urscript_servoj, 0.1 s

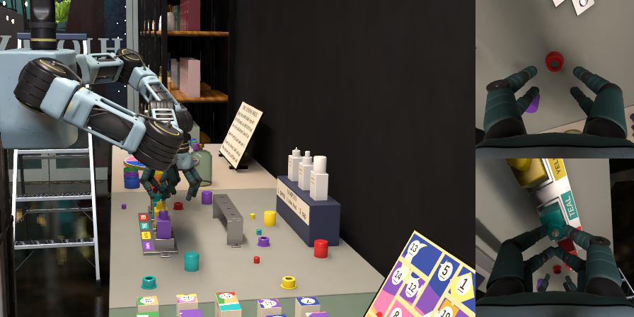R joints 62 11 -82 105 -116 98 112, 342 46 94, -1 2 -100, -92 38 2, 16, tips 18 -15 130, 19 17 131, -19 5 127, -19 -5 127. L joints 99 52 -127 115 -102 63 -148, 414 237 44, 4 7 -100, -85 53 0, 52, tips 19 34 131, 19 -34 131, -19 -34 131, -19 34 131. Torso joints 797. Base. Camera 238 -1669 523, 18 97 -19, 98 -18 2
servoj([1.0854, 0.1954, -1.4253, 1.8336, -2.0168, 1.7037, 1.9616]) # right
rq_move(219) # right
set_thumb([0.018, -0.015, 0.130]) # right
set_index([0.019, 0.017, 0.131]) # right
set_middle([-0.019, 0.005, 0.127]) # right
set_ring([-0.019, -0.005, 0.127]) # right
servoj([1.7348, 0.9153, -2.2248, 1.9993, -1.7865, 1.0986, -2.5769]) # left
rq_move(136) # left
set_thumb([0.019, 0.034, 0.131]) # left
set_index([0.019, -0.034, 0.131]) # left
set_middle([-0.019, -0.034, 0.131]) # left
set_ring([-0.019, 0.034, 0.131]) # left
set_torso([0.797])
set_base([0.000, 0.000, 0.0000])

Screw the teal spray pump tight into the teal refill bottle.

servoj([1.0657, 0.1959, -1.4069, 1.8312, -2.0371, 1.7178, 2.1266]) # right
rq_move(253) # right
set_thumb([0.018, 0.004, 0.121]) # right
set_index([0.019, -0.015, 0.114]) # right
set_middle([-0.019, -0.012, 0.116]) # right
set_ring([-0.019, 0.013, 0.116]) # right
rq_move(135) # left
set_thumb([0.018, 0.035, 0.131]) # left
set_base([0.000, 0.000, 0.0001])
